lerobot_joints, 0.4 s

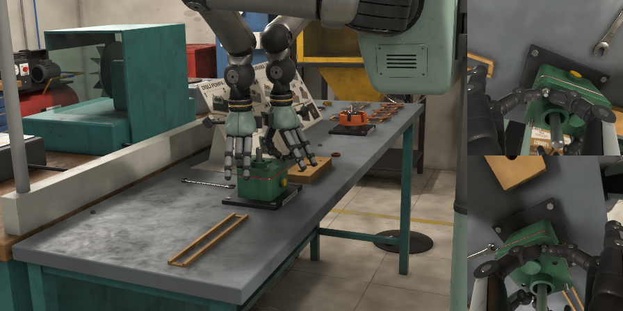R joints 92 26 -110 121 -73 -8 23, 395 -98 93, 0 -1 -100, -94 34 -1, 7, tips 0 -14 129, 23 87 141, 0 10 130, -23 89 140. L joints 100 7 -119 99 -61 5 -72, 466 0 92, 0 0 -100, 29 -96 0, 7, tips 0 14 129, 23 -84 142, 0 -11 131, -23 -88 141. Torso joints 828. Base. Camera -183 1358 511, 43 -87 -25, -90 -44 -4
{"right_j1.pos": 92.2, "right_j2.pos": 26.0, "right_j3.pos": -110.4, "right_j4.pos": 120.6, "right_j5.pos": -72.6, "right_j6.pos": -8.4, "right_j7.pos": 22.9, "right_grip.pos": 6, "right_thumb_x.pos": 0.0, "right_thumb_y.pos": -14.3, "right_thumb_z.pos": 129.2, "right_index_x.pos": 23.0, "right_index_y.pos": 86.9, "right_index_z.pos": 141.2, "right_middle_x.pos": 0.0, "right_middle_y.pos": 10.5, "right_middle_z.pos": 130.0, "right_ring_x.pos": -23.0, "right_ring_y.pos": 89.5, "right_ring_z.pos": 139.8, "left_j1.pos": 99.5, "left_j2.pos": 6.6, "left_j3.pos": -118.6, "left_j4.pos": 99.1, "left_j5.pos": -61.5, "left_j6.pos": 4.7, "left_j7.pos": -71.8, "left_grip.pos": 6, "left_thumb_x.pos": 0.0, "left_thumb_y.pos": 13.8, "left_thumb_z.pos": 129.1, "left_index_x.pos": 23.0, "left_index_y.pos": -84.5, "left_index_z.pos": 142.3, "left_middle_x.pos": 0.0, "left_middle_y.pos": -10.9, "left_middle_z.pos": 130.5, "left_ring_x.pos": -23.0, "left_ring_y.pos": -88.2, "left_ring_z.pos": 140.5, "t1.pos": 827.6, "forward.pos": 0.0, "left.pos": 0.0, "turn_left.pos": 0.0}

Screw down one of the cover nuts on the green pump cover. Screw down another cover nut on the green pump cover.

{"right_j1.pos": 92.6, "right_j2.pos": 25.9, "right_j3.pos": -111.5, "right_j4.pos": 120.6, "right_j5.pos": -71.6, "right_j6.pos": -8.6, "right_j7.pos": 14.2, "right_grip.pos": 7, "right_thumb_x.pos": 0.0, "right_thumb_y.pos": -15.3, "right_thumb_z.pos": 129.1, "right_index_x.pos": 23.0, "right_index_y.pos": 86.7, "right_index_z.pos": 141.4, "right_middle_x.pos": 0.0, "right_middle_y.pos": 11.5, "right_middle_z.pos": 130.0, "right_ring_x.pos": -23.0, "right_ring_y.pos": 89.9, "right_ring_z.pos": 139.6, "left_j1.pos": 98.2, "left_j2.pos": 7.0, "left_j3.pos": -117.5, "left_j4.pos": 98.7, "left_j5.pos": -62.8, "left_j6.pos": 3.6, "left_j7.pos": -63.7, "left_grip.pos": 7, "left_thumb_x.pos": 0.0, "left_thumb_y.pos": 14.8, "left_thumb_z.pos": 129.1, "left_index_x.pos": 23.0, "left_index_y.pos": -85.9, "left_index_z.pos": 141.6, "left_middle_x.pos": 0.0, "left_middle_y.pos": -11.9, "left_middle_z.pos": 130.5, "left_ring_x.pos": -23.0, "left_ring_y.pos": -88.7, "left_ring_z.pos": 140.2, "t1.pos": 829.8, "forward.pos": 0.0, "left.pos": 0.1, "turn_left.pos": 0.0}
